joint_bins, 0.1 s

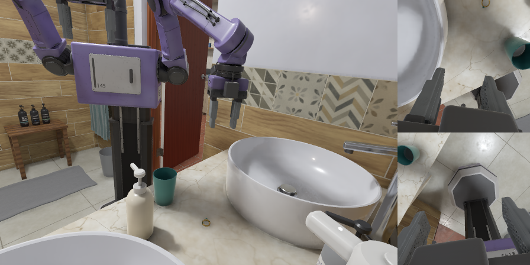R joints 147 4 66 73 109 117 -161, 422 34 448, 0 0 -100, 0 -100 0, 94. L joints 149 -13 -35 100 52 -75 -16, 478 391 256, -1 0 -100, 7 -100 0, 48. Torso joints 708. Camera 1003 278 413, -94 9 -34, 6 99 8

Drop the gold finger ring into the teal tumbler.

128 128 128 128 128 128 128 255 117 130 132 122 128 136 130 131 128
